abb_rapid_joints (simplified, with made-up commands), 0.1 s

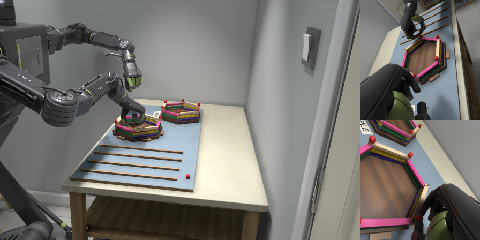R joints 67 13 -83 100 37 -75 57, 462 82 72, 1 -3 -100, 86 51 -1, 2, tips 18 34 106, 18 57 109, 7 44 67, -10 42 60, -22 41 54. L joints 74 93 -81 111 117 -57 -51, 366 367 139, -1 -1 -100, -50 87 0, 8, tips 18 -31 106, 18 -64 108, 6 -43 74, -10 -40 66, -21 -39 59. Torso joints 432. Base. Camera 760 -1135 557, -9 94 -34, 99 11 5
T_ROB_R: MoveAbsJ [67.4,12.9,-83.4,99.7,37.4,-74.5,56.6], v10, fine, tool0;
T_ROB_R: g_MoveTo 1.8;
T_ROB_R: Set_thumb [17.5,33.8,106.4];
T_ROB_R: Set_index [18.3,57.1,108.5];
T_ROB_R: Set_middle [6.5,44.0,67.3];
T_ROB_R: Set_ring [-9.9,41.8,60.5];
T_ROB_R: Set_little [-21.7,40.7,54.2];
T_ROB_L: MoveAbsJ [73.6,92.9,-80.8,111.3,116.7,-57.2,-51.5], v10, fine, tool0;
T_ROB_L: g_MoveTo 8.1;
T_ROB_L: Set_thumb [18.0,-30.5,106.2];
T_ROB_L: Set_index [17.7,-64.2,108.1];
T_ROB_L: Set_middle [6.1,-43.1,73.9];
T_ROB_L: Set_ring [-10.1,-40.1,66.3];
T_ROB_L: Set_little [-21.3,-39.1,59.5];
Set_torso [431.6];
Set_base [0.0,0.0,0.0];

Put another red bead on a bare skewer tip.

T_ROB_R: MoveAbsJ [66.9,12.9,-83.6,99.4,37.0,-74.1,56.5], v40, fine, tool0;
T_ROB_R: g_MoveTo 0.3;
T_ROB_R: Set_thumb [18.1,36.4,105.4];
T_ROB_R: Set_index [19.1,53.5,106.6];
T_ROB_R: Set_middle [6.5,44.2,67.0];
T_ROB_R: Set_ring [-9.9,41.8,60.6];
T_ROB_R: Set_little [-20.9,40.6,53.5];
T_ROB_L: g_MoveTo 8.5;
T_ROB_L: Set_thumb [18.0,-30.4,106.2];
T_ROB_L: Set_index [17.3,-63.9,108.4];
T_ROB_L: Set_middle [6.1,-43.1,74.1];
T_ROB_L: Set_ring [-10.2,-40.2,66.0];
T_ROB_L: Set_little [-21.0,-39.1,59.4];
